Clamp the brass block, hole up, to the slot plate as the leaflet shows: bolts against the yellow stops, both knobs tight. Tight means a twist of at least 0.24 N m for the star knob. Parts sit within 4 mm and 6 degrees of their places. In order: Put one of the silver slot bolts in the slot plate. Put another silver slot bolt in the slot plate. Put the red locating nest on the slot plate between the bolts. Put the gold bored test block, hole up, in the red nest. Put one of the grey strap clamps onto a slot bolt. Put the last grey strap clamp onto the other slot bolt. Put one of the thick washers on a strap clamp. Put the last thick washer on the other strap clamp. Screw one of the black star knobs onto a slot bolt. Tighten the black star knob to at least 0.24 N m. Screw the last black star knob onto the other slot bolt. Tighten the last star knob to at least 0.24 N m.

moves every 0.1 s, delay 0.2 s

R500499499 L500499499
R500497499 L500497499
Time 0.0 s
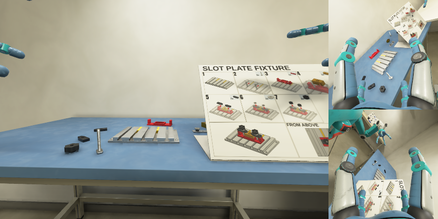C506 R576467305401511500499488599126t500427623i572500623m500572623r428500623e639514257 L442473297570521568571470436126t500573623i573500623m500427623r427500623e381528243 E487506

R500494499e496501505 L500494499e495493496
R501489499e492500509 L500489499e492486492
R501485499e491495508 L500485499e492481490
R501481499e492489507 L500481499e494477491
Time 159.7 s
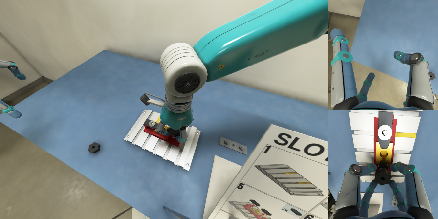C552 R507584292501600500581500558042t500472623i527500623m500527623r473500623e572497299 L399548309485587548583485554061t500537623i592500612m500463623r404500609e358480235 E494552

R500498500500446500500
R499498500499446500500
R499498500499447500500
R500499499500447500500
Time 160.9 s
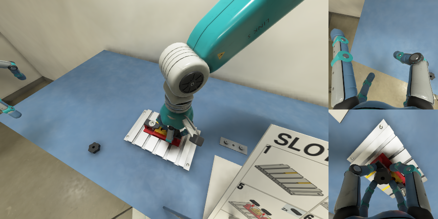C552 R507584292500600500403500523036t500475623i524500623m500525623r476500623e560481304 L399548309485587548583485554061t500537623i592500612m500463623r404500609e358480235 E494552

Rt500503499i494500498m500496499r506500498
Rt500509496i485500493m500487494r514500493
Rt500514493i478500488m500480489r522500488
R500499500500504500500t500515493i477500487m500479489r523500488
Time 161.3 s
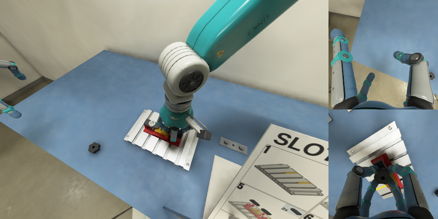C552 R507584292500600500401500512029t500478623i521500624m500520623r479500624e560480304 L399548309485587548583485554061t500537623i592500612m500463623r404500609e357480235 E494552

R500498500500511500500t500514493m500481490
R500498499500524500500r521500488
R500498499500540500500
R500498499501550500500
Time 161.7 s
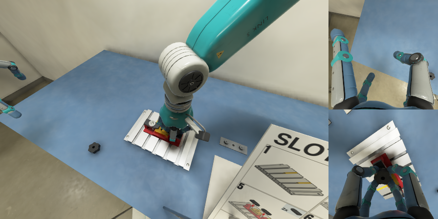C552 R507584292500600499403501524026t500479622i520500623m500519622r480500623e561482304 L399548309485587548583485554061t500537623i592500612m500463623r404500609e358480235 E494552

R500498499501553500500
R500498499500554500500
R500498499500554500500
R500498499500554500500
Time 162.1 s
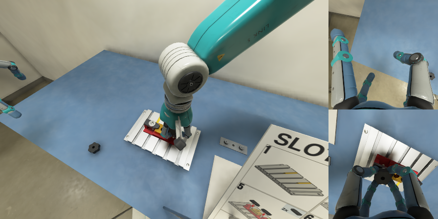C552 R507584292501600500443500582026t500479622i520500623m500519622r480500622e565487303 L399548309485587548583485554061t500537623i592500612m500463623r404500609e357480235 E494552

R500499499500554500500
R500499499500554500500
R500498499501554500500
R500499499501554499500
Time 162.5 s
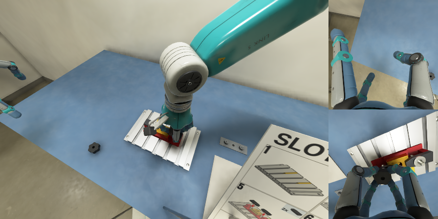C552 R507584292500600499518501598026t500479622i520500622m500519622r480500622e569493301 L399548309485587548583485554061t500537623i592500612m500463623r404500609e357480235 E494552

R500499499500554499500
R500499499500546500500
R500499499501532500500
R500499499501522500500
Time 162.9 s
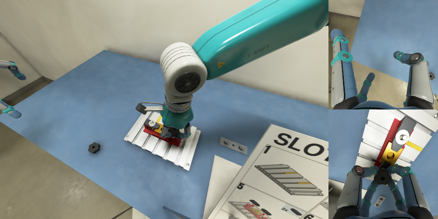C552 R507584292501600499582500557026t500479622i520500622m500519622r480500622e573499298 L399548309485587548583485554061t500537623i592500612m500463623r404500609e357480235 E494552

R500499499500519500500
R500499499500518500500
R500499499500518500500
R500499499500518500500
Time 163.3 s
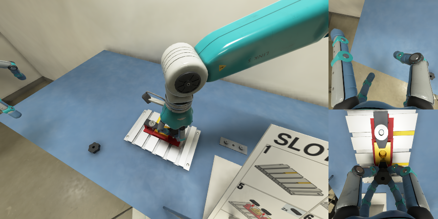C552 R507584292500600499596500527026t500479622i520500622m500519622r480500622e574501297 L399548309485587548583485554061t500537623i592500612m500463623r404500609e357480235 E494552

R500499499500518500500
R500499499500499500500
hold
hold
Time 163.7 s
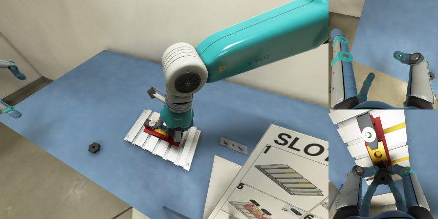C552 R507584292500600499600500504026t500479622i520500622m500519622r480500622e575503296 L399548309485587548583485554061t500537623i592500612m500463623r404500609e357480235 E494552

hold
hold
R500499499500522500500
R500499499500540500500t500521488i469499480m500472483r530499481
R500499499500531500500t500523486i466499476m500469479r533499477
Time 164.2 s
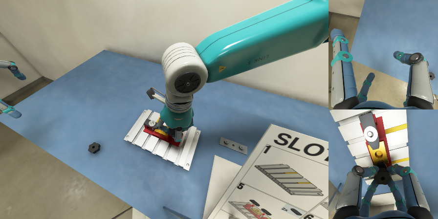C552 R507584292500600499600500509026t500479622i520500622m500519622r480500622e575504296 L399548309485587548583485554061t500537623i592500612m500463623r404500609e357480235 E494552

Rr534499477
R500499499500503499500t500523486m500469479
hold
hold
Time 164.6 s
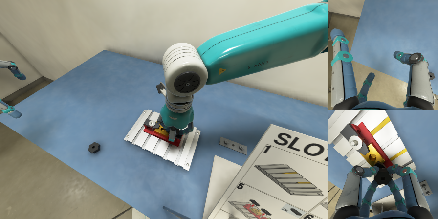C552 R507584292500600499597500474025t500480622i520500622m500518622r481500622e576506294 L399548309485587548583485554061t500537623i592500612m500463623r404500609e358480235 E494552

R501499499500513500500
R501499499501523500500
R501499499501518500500
R501499500500508500500
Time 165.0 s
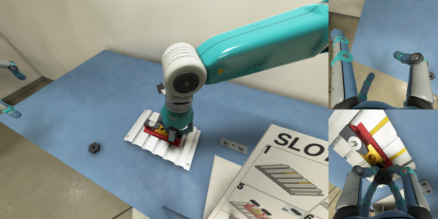C552 R507584292500600499593499463025t500480622i520500622m500518622r481500622e577508293 L399548309485587548583485554061t500537623i592500612m500463623r404500609e358480235 E494552

hold
hold
Rt500512494i481500490m500483491r519500491
Rt500501500i499500500m500499500r501500500
